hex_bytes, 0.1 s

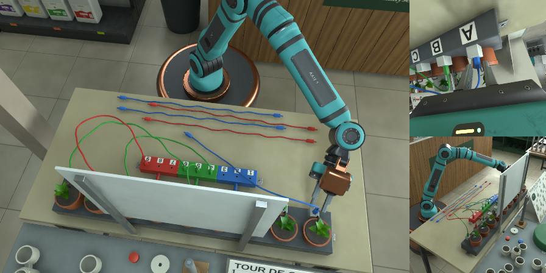R 323 922 270, -35 50 -79, 91 1 -41, 25. Camera 1023, -2 87 48, 100 2 0

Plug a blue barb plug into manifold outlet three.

6E07F272C7C783F7E5C6E
